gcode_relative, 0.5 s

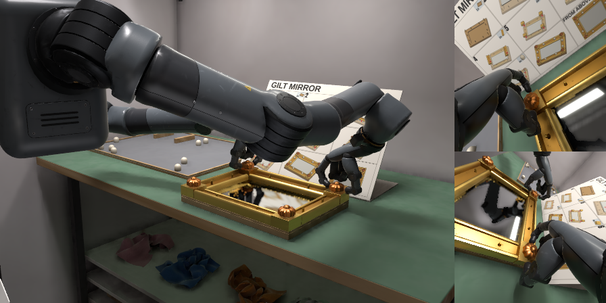R 659 -168 45, -1 2 -100, 2 100 2, 26, tips 17 17 107, 27 75 109, 6 44 75, -13 40 67. L 585 107 47, 1 0 -100, -96 -28 -1, 25, tips 17 -17 107, 27 -75 109, 6 -43 74, -13 -41 66. Base. Camera -112 -860 393, 53 81 -25, 84 -55 1

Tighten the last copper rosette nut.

T1 G91 G1 X-0.6 Y0.3 Z-0.9 A-0.2 B0.1 C-2.9 S1.8
T1 M100 (thumb) 0.8 11.0 -1.6
T1 M100 (index) -0.8 -11.6 -3.6
T1 M100 (middle) 0.0 0.0 -2.6
T1 M100 (ring) 0.0 0.0 -2.6
T2 G91 G1 X0.7 Y0.3 Z0.4 A0.0 B0.0 C-2.8 S2.4
T2 M100 (thumb) 0.8 -12.4 -1.7
T2 M100 (index) -1.0 12.2 -3.1
T2 M100 (middle) 0.0 0.3 -2.2
T2 M100 (ring) 0.1 -0.3 -2.1
